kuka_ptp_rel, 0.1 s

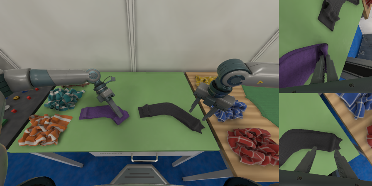R joints 104 64 -106 140 -89 83 -61, 406 -299 907, 1 0 -100, -70 -71 -1, 57. L joints 85 46 -104 110 125 -63 6, 437 116 837, -46 -50 -74, -50 -54 68, 7. Torso joints 648. Base. Head 0 48. Camera 133 0 1371, 67 0 -75, 0 -100 0

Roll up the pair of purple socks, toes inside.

L: PTP_REL {A1 -0.09, A2 -0.04, A3 0.04, A4 -0.05, A5 -0.07, A6 0.02, A7 0.00}
L: GRIP(5.7)
